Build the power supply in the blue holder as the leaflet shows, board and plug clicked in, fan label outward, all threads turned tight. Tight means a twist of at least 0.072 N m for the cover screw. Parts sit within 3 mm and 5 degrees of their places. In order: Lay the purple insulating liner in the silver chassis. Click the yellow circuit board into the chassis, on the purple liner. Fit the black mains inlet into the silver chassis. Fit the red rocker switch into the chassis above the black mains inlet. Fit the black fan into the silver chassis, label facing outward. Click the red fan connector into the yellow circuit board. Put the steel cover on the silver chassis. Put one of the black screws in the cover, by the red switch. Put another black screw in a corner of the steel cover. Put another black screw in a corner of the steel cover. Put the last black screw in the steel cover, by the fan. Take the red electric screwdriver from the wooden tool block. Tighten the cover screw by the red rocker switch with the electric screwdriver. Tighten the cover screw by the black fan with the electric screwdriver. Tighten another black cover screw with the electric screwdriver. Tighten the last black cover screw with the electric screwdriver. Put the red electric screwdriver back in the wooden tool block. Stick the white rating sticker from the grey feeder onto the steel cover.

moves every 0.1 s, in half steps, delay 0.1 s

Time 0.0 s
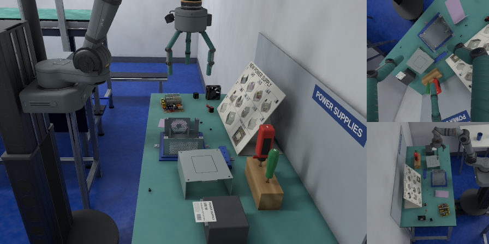C528 R508577491500600500496500600128e451507501

hold
B505500500
B519500500
B534500500
B542500499
B538500499
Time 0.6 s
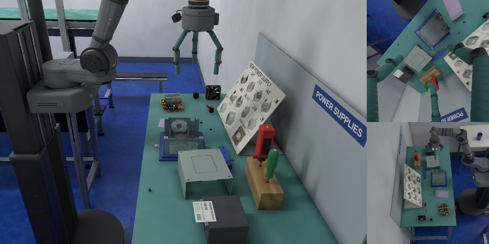C528 R517577491501600500496500600128e458507501

B525500500
hold
hold
hold
hold
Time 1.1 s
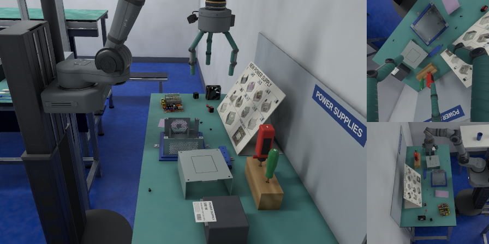C528 R526577491500600500496500600128e470507502

hold
hold
hold
R498500500
R500510500e500508500
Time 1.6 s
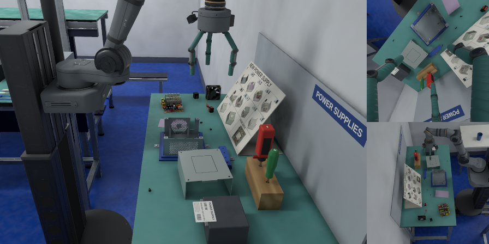C528 R526577491500600500497500600128e469507502

R502524500e500524500
R500540500e500538500
R500550500e500544500
R500552500e500544500
R500546500e500542500
